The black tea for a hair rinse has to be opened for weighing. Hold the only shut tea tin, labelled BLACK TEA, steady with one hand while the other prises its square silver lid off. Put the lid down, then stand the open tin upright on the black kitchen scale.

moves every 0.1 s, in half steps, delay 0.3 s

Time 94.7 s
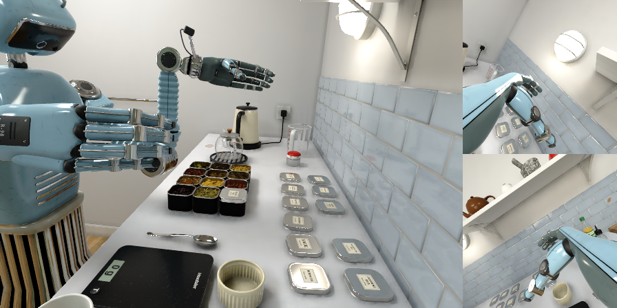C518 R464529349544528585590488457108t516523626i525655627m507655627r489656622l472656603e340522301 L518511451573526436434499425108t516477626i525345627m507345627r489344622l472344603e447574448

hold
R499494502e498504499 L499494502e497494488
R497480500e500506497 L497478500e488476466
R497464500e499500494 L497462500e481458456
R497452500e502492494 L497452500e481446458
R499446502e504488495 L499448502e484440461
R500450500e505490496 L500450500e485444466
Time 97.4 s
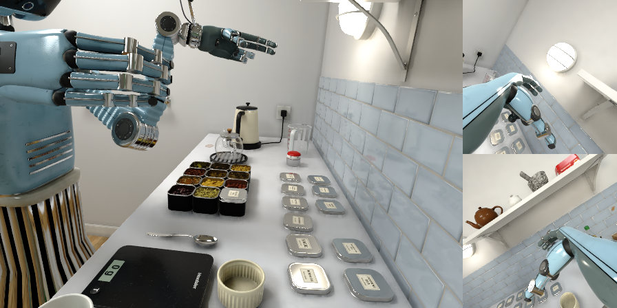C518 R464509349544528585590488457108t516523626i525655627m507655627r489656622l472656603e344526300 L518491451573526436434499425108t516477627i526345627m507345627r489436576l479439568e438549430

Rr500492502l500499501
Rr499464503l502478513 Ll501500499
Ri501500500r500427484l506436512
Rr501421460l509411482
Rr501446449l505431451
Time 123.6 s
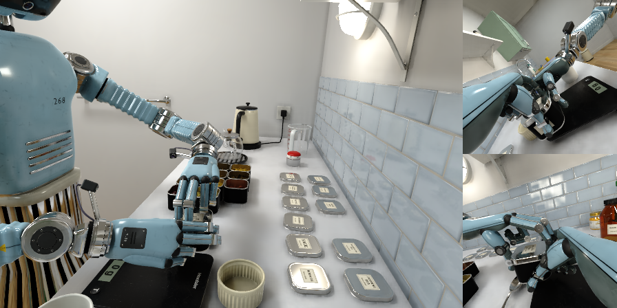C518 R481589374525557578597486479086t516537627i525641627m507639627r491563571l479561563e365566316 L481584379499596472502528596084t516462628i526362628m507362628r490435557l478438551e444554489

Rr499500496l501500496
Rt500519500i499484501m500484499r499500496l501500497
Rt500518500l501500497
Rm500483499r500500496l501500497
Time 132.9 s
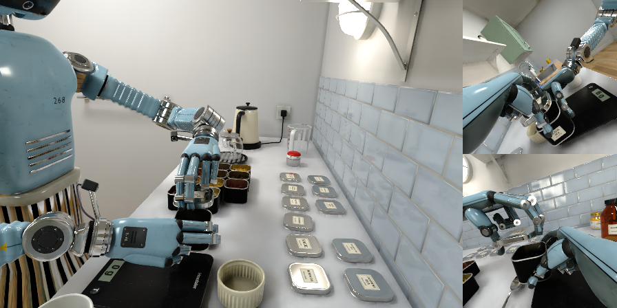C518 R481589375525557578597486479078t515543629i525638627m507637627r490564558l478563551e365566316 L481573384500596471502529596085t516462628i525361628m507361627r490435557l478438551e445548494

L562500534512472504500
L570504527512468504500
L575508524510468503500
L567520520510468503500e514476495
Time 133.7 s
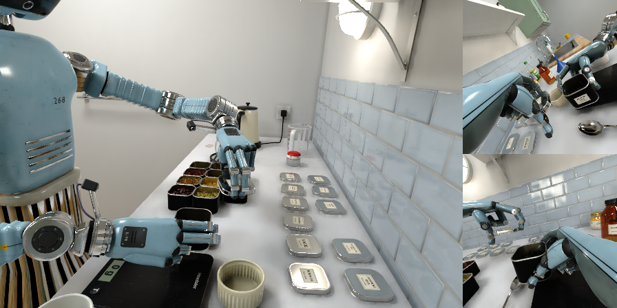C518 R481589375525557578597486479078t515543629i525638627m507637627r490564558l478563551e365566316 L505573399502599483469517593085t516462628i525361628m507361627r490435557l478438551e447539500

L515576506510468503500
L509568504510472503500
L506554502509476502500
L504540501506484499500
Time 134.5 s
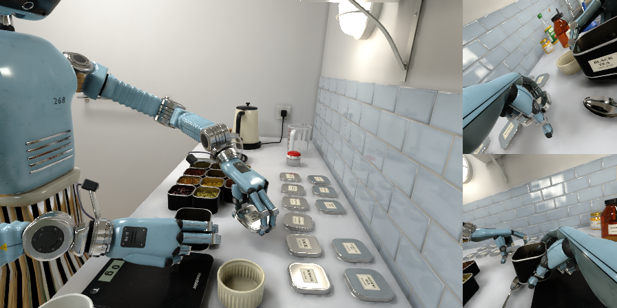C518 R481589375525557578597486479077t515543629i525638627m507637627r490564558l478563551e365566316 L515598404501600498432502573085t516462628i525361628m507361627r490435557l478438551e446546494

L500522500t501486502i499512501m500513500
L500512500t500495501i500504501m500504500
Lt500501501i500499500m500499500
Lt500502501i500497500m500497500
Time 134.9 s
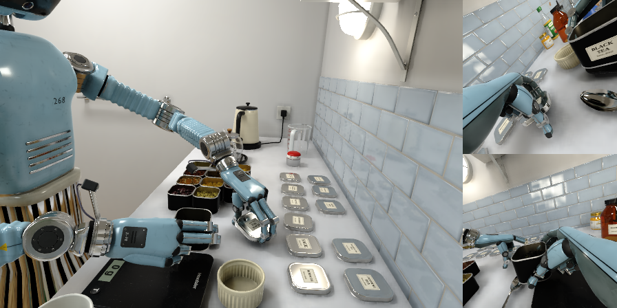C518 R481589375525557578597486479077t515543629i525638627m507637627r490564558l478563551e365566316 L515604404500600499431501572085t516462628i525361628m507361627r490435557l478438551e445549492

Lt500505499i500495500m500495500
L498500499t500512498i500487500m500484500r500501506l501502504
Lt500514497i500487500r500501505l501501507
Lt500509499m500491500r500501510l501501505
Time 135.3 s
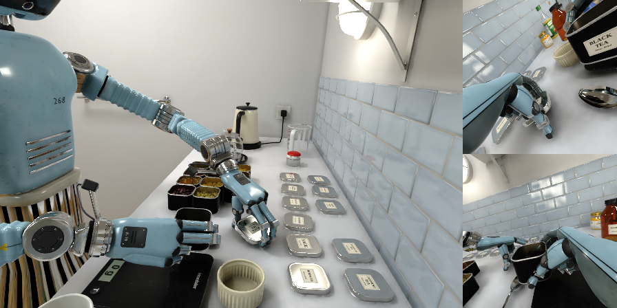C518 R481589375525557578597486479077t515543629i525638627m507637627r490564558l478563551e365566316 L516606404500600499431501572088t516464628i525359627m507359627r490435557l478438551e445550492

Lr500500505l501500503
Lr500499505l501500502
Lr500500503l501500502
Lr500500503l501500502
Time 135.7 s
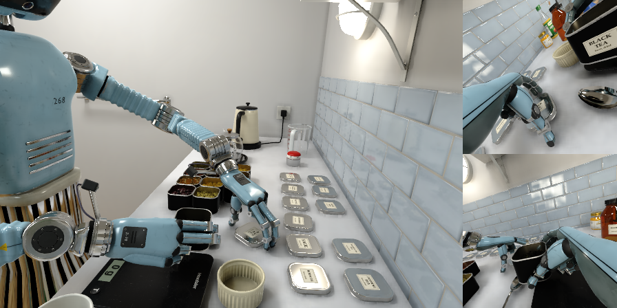C518 R481589375525557578597486479077t515543629i525638627m507637627r490564558l478563551e365566316 L515606404500600499431501572108t516476626i525345628m507344627r490437564l479439557e445550492

Ll501500502
Lr500500502l501500502
Lr500500502l501500502
Ll501500502
hold
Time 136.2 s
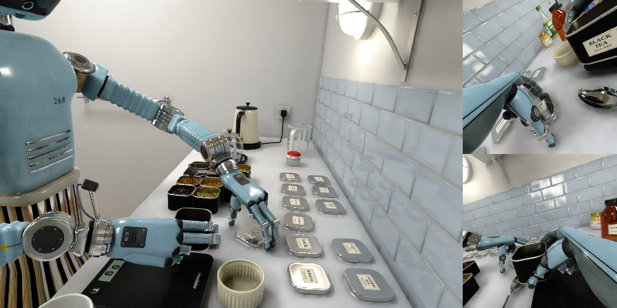C518 R481589375525557578597486479077t515543629i525638627m507637627r490564558l478563551e365566316 L515606404500600499431501572108t516477627i525345628m507344627r491437570l479440561e445550492

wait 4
R487502490500506500500 L499484502
R474506478500512500500 L498466503
R461512468501520498500 L494446505
R456514462501524498500 L490438507498498503500
R462516467500524500500 L487438510493494512500e508466523
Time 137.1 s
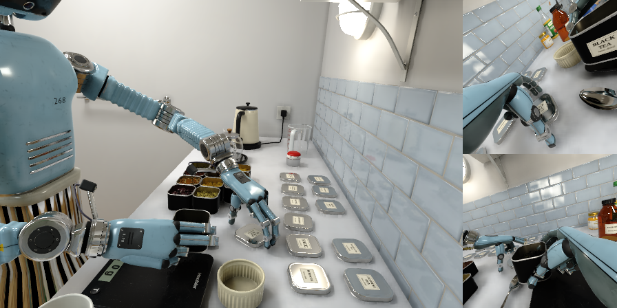C518 R480590373527557577596486476077t515543629i525638627m507637627r490564558l478563551e363567317 L516603404500600499431501572108t516477627i525345628m507344627r491437572l479440563e445549492

R472516477500520500500 L486442512489490522500
R480516483500512500500 L484444515485488526500
R487514488500506500500 L481444518485488526500
R490516490 L481448518486490525500
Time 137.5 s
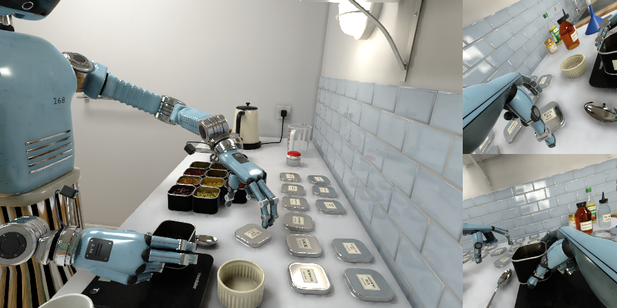C518 R472593366540557572591486460077t515543629i525638627m507637627r490564558l478563551e348574326 L513590406495600495428499570108t516477627i525345628m507344627r491437572l479440563e447544497

R490518493 L482456514487490520500
R494518495 L487468510491492516500
R497518498m500483499 L491478508494496511500
R498512499t501508501i500491502m500491500r500500502l501500502 L495488504
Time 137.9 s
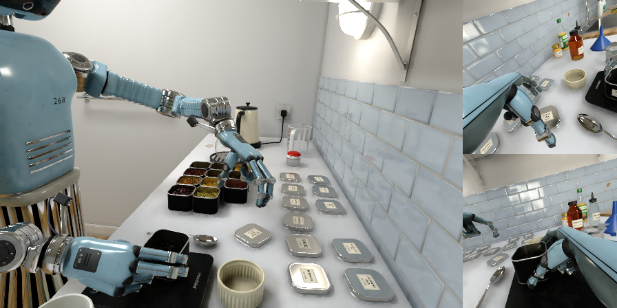C518 R469597363543557570589486456078t515543629i525638627m507637627r490564558l478563551e342576331 L508578409477596484423493564108t516477627i525345628m507344627r491437572l479440563e446539502

Rt501493500i500505502m500506501r500499505l502498507 L499498502499500502500
Rt501482498i500514500m500517500r500499511l501499507 L500500500
Rt501481497m500519499r500499507l501499505
Rt500483497i500513498m500514499l500500502
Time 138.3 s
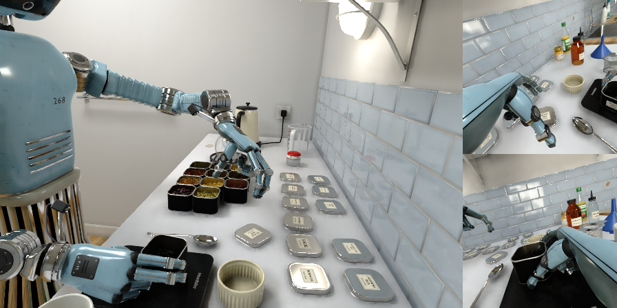C518 R469599362544557570589485457078t516543629i526638628m507637627r491564559l478563552e342576332 L506574410472594479422490562108t516477627i525345628m507344627r491437572l479440563e446537504

Rt500492498i500506499m500505499r500500503l501500503
Rt500497499i500503500l501500504
Rm500499500l501500504
Rr500500502l501500505
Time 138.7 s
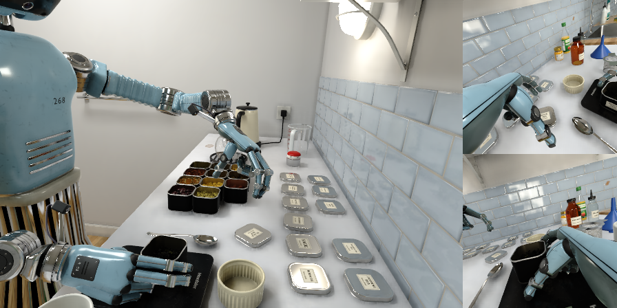C518 R468599362543557570589486456108t516523627i526654627m507656627r491563567l479561558e341576332 L506574410471594479422490562108t516477627i525345628m507344627r491437572l479440563e446537504

Rt500499500l502500504
hold
hold
Rt500501500
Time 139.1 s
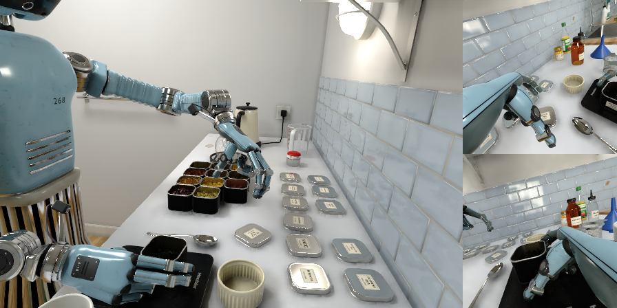C518 R468599362543557570589486456108t517523626i526656627m507655627r491563571l480561564e341576332 L506574410472594479422490562108t516477627i525345628m507344627r491437572l479440563e446537504

Rl501500500
hold
hold
Rr499500500l501500499
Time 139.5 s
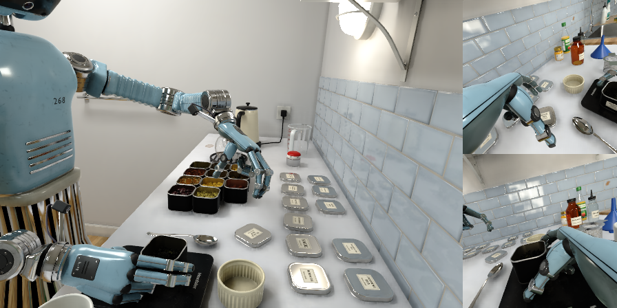C518 R469599362543557570589486456108t516523627i526656627m507655627r491563572l480561565e342576332 L506574410472594479422490562108t516477627i525345628m507344627r491437572l479440563e446537504

hold
Rl500500498
hold
R498494499
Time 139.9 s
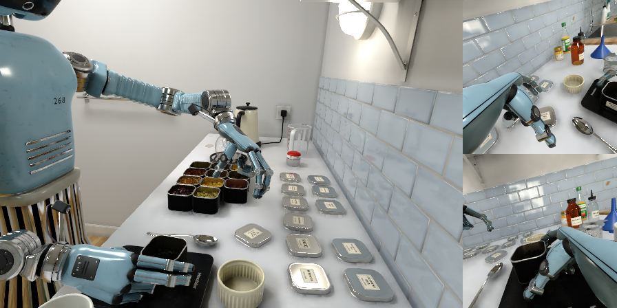C518 R469599362543557570589486457108t517523627i526656627m507655627r491563572l480561565e342576332 L506574410472594479422490562108t516477627i525345628m507344627r491437572l479440563e446537504

R497478498l501500499
R498462496
R499452494500498500500
R499438492500496500500
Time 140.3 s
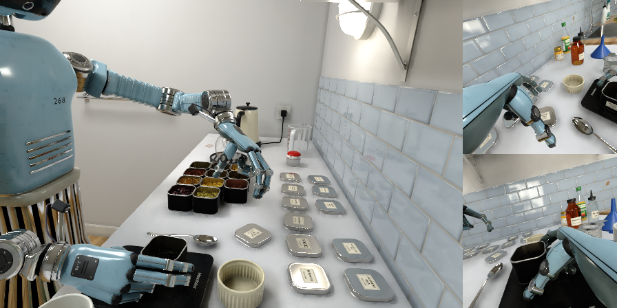C518 R468598362543557570589486456108t517523627i526656628m507655627r490563572l479561563e341576331 L506574410471594479422490562108t516477627i525345628m507344627r491437572l479440563e446537504

R500424490500494500500
R502414484500492500500
R504412478501492498500e521428428
R508416473501492498500e522420431
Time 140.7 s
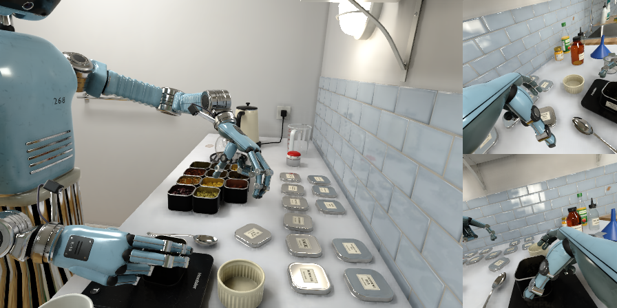C518 R468586360542557571590487458108t517523627i526656628m507655627r490563572l479561563e342572326 L506574410471594479422490562108t516477627i525345628m507344627r491437572l479440563e446537504

R509426474500492500500
R508440479500494500500
R505456484
R503472490500498497500
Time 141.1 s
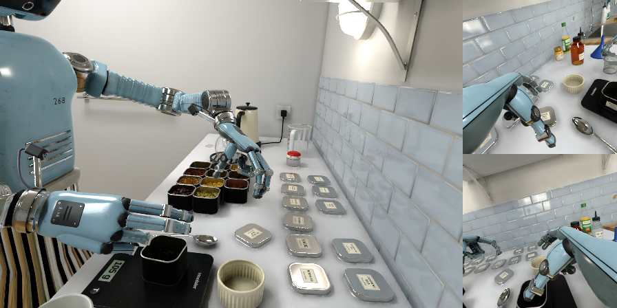C518 R469568355537557573592486463108t517523627i526656628m507655627r490563572l479561563e346557311 L506574410471594479422490562108t516477627i525345628m507344627r491437572l479440563e446537504

hold
hold
hold
hold
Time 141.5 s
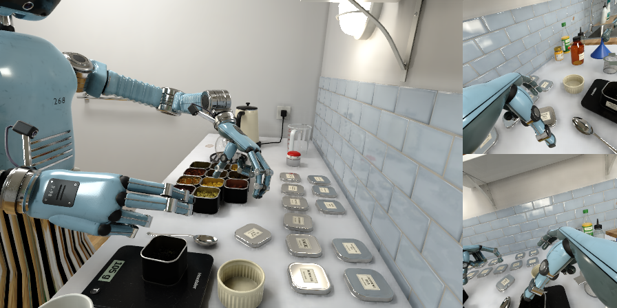C518 R470559352536557574593486466108t517523627i526656628m507655627r490563572l479561563e348546305 L506574410472594479422490562108t516477627i525345628m507344627r491437572l479440563e446537504

hold
hold
hold
hold
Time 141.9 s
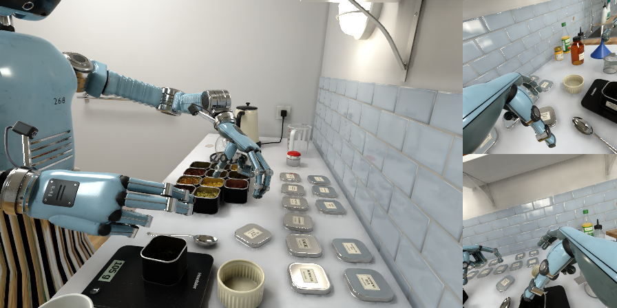C518 R470560352536557574593486466108t517523627i526656628m507655627r490563572l479561563e348546305 L506574410472594479422490562108t516477627i525345628m507344627r491437572l479440563e446537504

hold
hold
hold
hold
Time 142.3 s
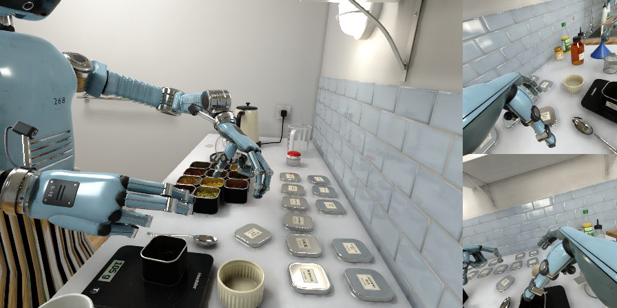C518 R470560352536557574593486466108t517523627i526656628m507655627r490563572l479561563e348546305 L506574410472594479422490562108t516477627i525345628m507344627r491437572l479440563e446537504

hold
hold
hold
hold
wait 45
done
